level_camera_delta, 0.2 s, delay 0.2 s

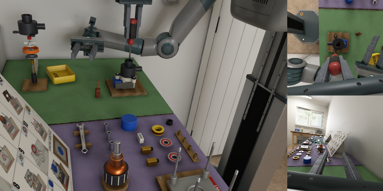R -186 330 851, 5 0 -100, -100 0 -5, 50. L -21 271 975, 0 100 0, -89 0 -46, 29. Base. Camera 484, 5 48 88, 100 -10 0

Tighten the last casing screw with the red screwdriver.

R501500500 L499498498500380500471 B500500500
